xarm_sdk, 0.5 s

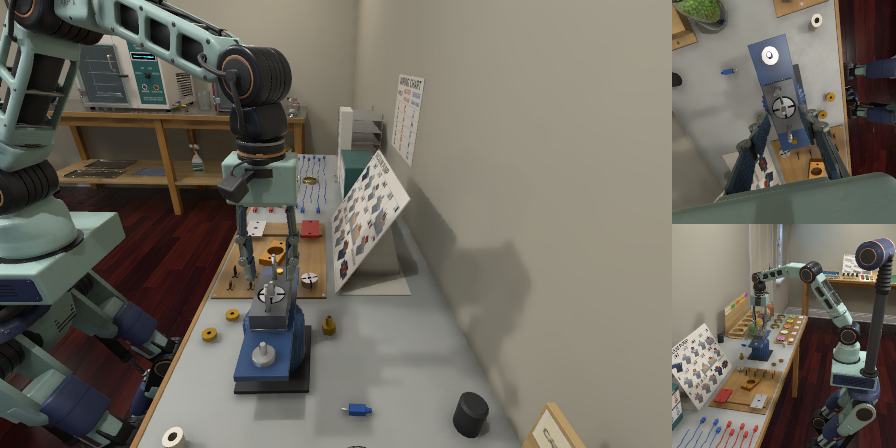R 553 -183 213, 0 0 -100, -100 0 0, 51. Base. Camera 631 -600 514, 6 88 -47, 100 -5 3
arm.set_servo_cartesian([552.9, -183.0, 213.1, 179.8, -0.1, -90.1])
arm.set_gripper_position(316)
base.move(0.0, 0.0, 0.0)

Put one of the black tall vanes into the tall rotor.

arm.set_servo_cartesian([556.4, -114.7, 259.4, 179.9, -0.1, -90.1])
base.move(0.1, 0.2, 0.0)
